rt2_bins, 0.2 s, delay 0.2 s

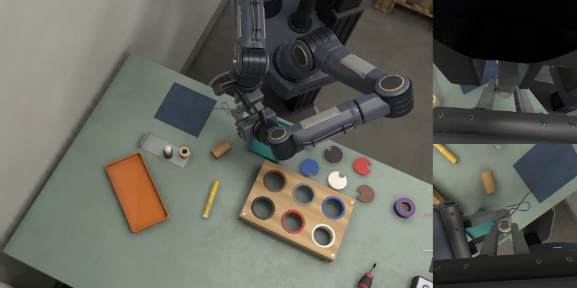R 358 292 184, 0 0 -100, 12 -99 0, 21. L 358 295 146, 10 -82 -57, -99 -12 0, 29. Camera 782 841 1450, -22 -33 -92, -91 40 8

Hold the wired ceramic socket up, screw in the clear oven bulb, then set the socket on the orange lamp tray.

0 128 128 127 128 127 44 211 128 128 128 128 128 128 201
